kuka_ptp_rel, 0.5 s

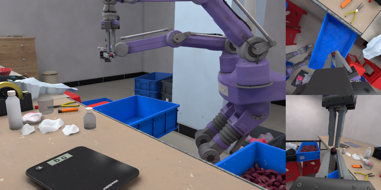R joints -9 76 92 87 101 80, 600 160 206, -35 94 0, 94 35 1, 19. L joints -1 36 82 0 81 84, 597 166 236, 0 0 -100, 99 -13 0, 11. Torso joints 266. Camera 355 1376 333, 7 -96 -25, -100 -7 0

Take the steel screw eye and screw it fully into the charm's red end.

R: GRIP(8.9)
L: PTP_REL {A1 -0.01, A2 -0.07, A3 0.05, A4 -0.05, A5 -0.07, A6 62.59}
L: GRIP(11.9)
